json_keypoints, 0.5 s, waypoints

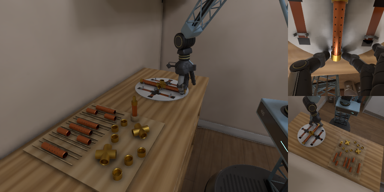R 515 -255 33, -11 -1 -99, -26 -96 4, 31, tips 0 -28 176, 30 100 174, 0 26 178, -30 106 172. Base. Camera 498 631 437, 25 -85 -47, -96 -29 1
{"arm": {"points": [528.1, -253.6, 151.9, 522.1, -230.6, 31.5, 508.9, -279.7, 33.6], "thumb": [0.0, -28.1, 175.9], "index": [30.3, 100.2, 173.6], "middle": [0.0, 26.1, 178.3], "ring": [-30.3, 105.9, 171.6]}, "base": [0.0, 0.0, 0.000]}

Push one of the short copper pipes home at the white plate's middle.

{"arm": {"points": [617.5, -138.9, 217.1, 593.9, -106.6, 96.9, 612.4, -185.7, 99.5], "thumb": [0.0, -43.7, 175.9], "index": [30.3, 124.1, 157.5], "middle": [0.0, 41.3, 178.4], "ring": [-30.3, 125.1, 156.7]}}
